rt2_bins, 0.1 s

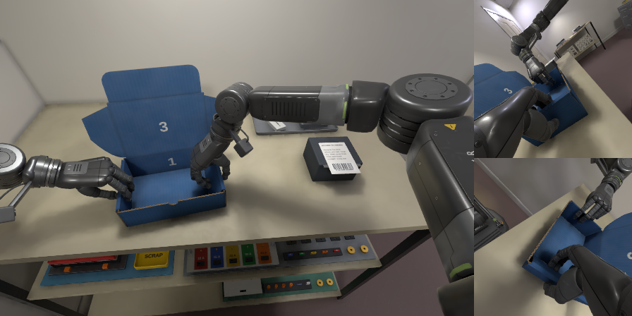R 495 -57 45, 1 -25 -97, -3 97 -25, 30, tips 16 27 124, 24 72 126, 6 72 125, -10 40 64, -21 39 58. L 489 174 45, 3 -38 -92, -2 92 -38, 3, tips 13 -40 122, 26 -58 125, 5 -58 125, -11 -46 60, -21 -42 51. Base. Head -13 42. Camera 117 -17 526, 67 -16 -73, -22 -98 2

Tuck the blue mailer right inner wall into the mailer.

0 128 127 128 128 128 128 224 128 129 127 128 128 128 128 128 128 128 128 128 128 128 128 128 128 128 128 128 128 254 128 128 128 128 128 128 128 128 128 128 128 128 128 128 128 128 128 128 128 128
